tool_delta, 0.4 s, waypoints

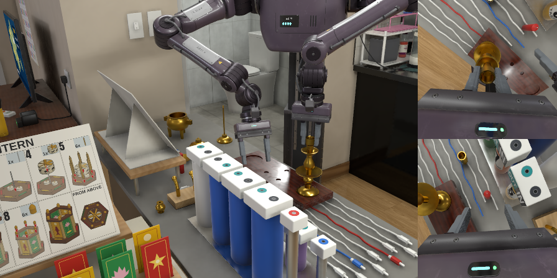R 120 579 1167, 7 91 -41, -98 0 -17, 68. L 287 517 1153, 0 100 0, -92 0 39, 28. Base. Camera 733, -2 39 92, 100 5 0

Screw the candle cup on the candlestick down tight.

R500500500 L499499506500500603472 B500500500
